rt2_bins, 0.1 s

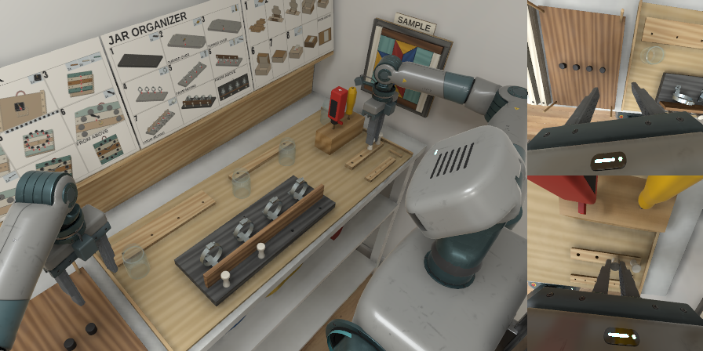R 509 -594 70, 0 0 -100, 0 -100 0, 19. L 564 354 185, 0 0 -100, 26 -97 0, 77. Base. Camera 13 413 887, 52 -51 -68, -70 -71 0

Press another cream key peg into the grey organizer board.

0 127 133 138 128 128 128 254 128 128 128 128 128 128 102 128 128 128
